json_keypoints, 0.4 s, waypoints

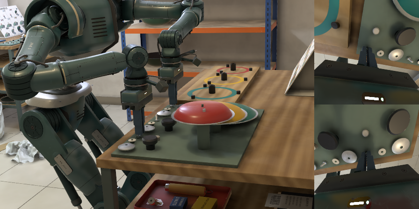R 367 -327 33, 0 0 -100, 0 -100 0, 4. L 365 -26 33, 0 0 -100, 1 -100 0, 4. Base. Camera 869 -1471 461, -35 90 -28, 94 35 -6
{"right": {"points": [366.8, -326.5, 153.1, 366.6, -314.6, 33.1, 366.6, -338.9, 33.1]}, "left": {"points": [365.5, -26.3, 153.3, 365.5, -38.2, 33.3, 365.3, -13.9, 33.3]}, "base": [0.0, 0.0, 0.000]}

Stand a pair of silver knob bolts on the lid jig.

{"right": {"points": [385.1, -238.4, 195.1, 385.1, -228.6, 75.1, 385.1, -248.6, 75.1]}, "left": {"points": [383.5, 81.8, 196.2, 385.9, 71.8, 76.2, 381.9, 91.4, 76.2]}, "base": [-0.2, -0.1, 0.000]}
